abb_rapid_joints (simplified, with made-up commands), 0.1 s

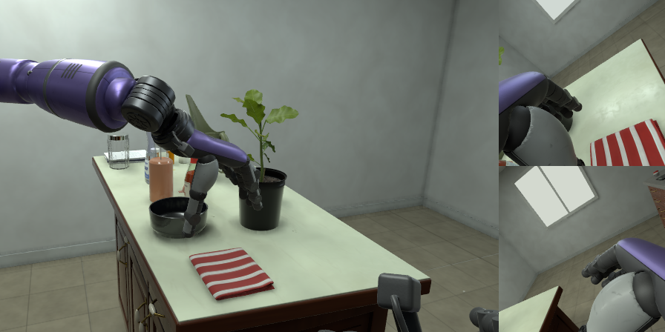R joints 40 26 -30 142 30 -78 103, 637 -22 242, 21 90 -37, 97 -23 0, 168, tips 26 -18 216, 37 182 218, 7 183 219, -22 184 213, -49 181 180. L joints -5 104 18 134 62 -72 70, 634 572 159, 11 11 -99, -95 -27 -14, 168, tips 26 19 216, 37 -182 218, 7 -183 219, -22 -184 213, -49 -181 180. Torso joints 409. Camera 286 -315 555, 40 87 -28, 91 -41 4
T_ROB_R: MoveAbsJ [40.0,26.3,-30.3,142.5,29.9,-77.7,102.8], v10, fine, tool0;
T_ROB_R: g_MoveTo 168.0;
T_ROB_R: Set_thumb [26.2,-18.5,216.2];
T_ROB_R: Set_index [36.9,182.3,218.3];
T_ROB_R: Set_middle [6.9,183.1,219.3];
T_ROB_R: Set_ring [-21.9,183.8,212.8];
T_ROB_R: Set_little [-49.1,180.7,180.0];
T_ROB_L: MoveAbsJ [-4.7,103.6,17.9,134.3,61.7,-71.8,70.2], v10, fine, tool0;
T_ROB_L: g_MoveTo 168.0;
T_ROB_L: Set_thumb [26.3,18.5,216.2];
T_ROB_L: Set_index [36.8,-182.4,218.3];
T_ROB_L: Set_middle [7.0,-183.0,219.2];
T_ROB_L: Set_ring [-21.9,-183.9,212.8];
T_ROB_L: Set_little [-49.0,-180.8,180.0];
Set_torso [408.6];

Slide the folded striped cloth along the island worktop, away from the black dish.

T_ROB_R: MoveAbsJ [39.9,26.4,-30.1,142.3,30.4,-77.3,102.6], v10, fine, tool0;
T_ROB_L: MoveAbsJ [-12.6,111.3,17.9,134.8,57.4,-67.2,70.4], v400, fine, tool0;
